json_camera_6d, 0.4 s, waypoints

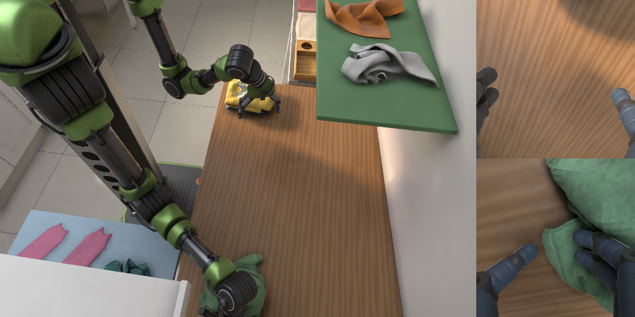R -20 478 817, 1 49 87, 29 -84 46, 37, tips 0 -28 146, 12 26 147, -12 27 147. L 74 -169 1004, 0 51 86, 99 -10 5, 119, tips 0 69 145, 12 -67 147, -12 -68 146. Base. Camera 1766, 0 -51 -86
{"right": {"position": [-0.020, 0.478, 0.817], "rotation": [-0.958, -0.244, 0.149, 0.286, -0.838, 0.464], "gripper": 0.037, "thumb": [0.000, -0.028, 0.146], "index": [0.012, 0.026, 0.147], "middle": [-0.012, 0.027, 0.147]}, "left": {"position": [0.074, -0.169, 1.004], "rotation": [-0.110, -0.853, 0.511, 0.994, -0.096, 0.055], "gripper": 0.119, "thumb": [0.000, 0.069, 0.145], "index": [0.012, -0.067, 0.147], "middle": [-0.012, -0.068, 0.146]}, "base": [0.000, 0.000, 0.000]}

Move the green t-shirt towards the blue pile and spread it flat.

{"right": {"position": [-0.021, 0.481, 0.821], "rotation": [-0.958, -0.244, 0.149, 0.286, -0.838, 0.465], "gripper": 0.036, "thumb": [0.000, -0.027, 0.146], "index": [0.012, 0.027, 0.147], "middle": [-0.012, 0.026, 0.148]}, "left": {"position": [0.074, -0.169, 1.004], "rotation": [-0.110, -0.852, 0.512, 0.994, -0.096, 0.055], "gripper": 0.119, "thumb": [0.000, 0.068, 0.146], "index": [0.012, -0.067, 0.147], "middle": [-0.012, -0.068, 0.146]}, "base": [0.000, 0.000, 0.000]}
